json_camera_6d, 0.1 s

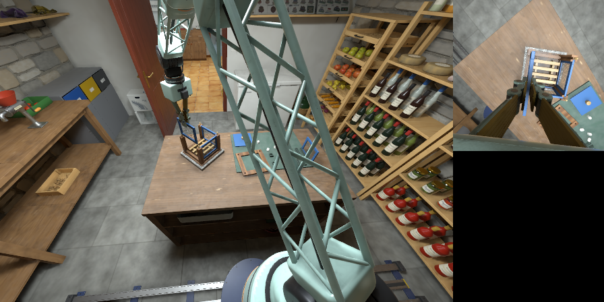R -239 -166 879, 0 68 73, 64 -56 52, 6. Base. Head -5 47. Camera 1707, 0 -69 -73
{"arm": {"position": [-0.239, -0.166, 0.879], "rotation": [-0.766, -0.470, 0.439, 0.643, -0.558, 0.525], "gripper": 0.006}, "base": [0.000, 0.000, 0.000], "head": [-0.080, 0.816]}

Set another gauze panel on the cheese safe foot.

{"arm": {"position": [-0.239, -0.163, 0.882], "rotation": [-0.766, -0.470, 0.439, 0.643, -0.558, 0.524], "gripper": 0.000}, "base": [0.000, 0.000, 0.000], "head": [-0.082, 0.816]}
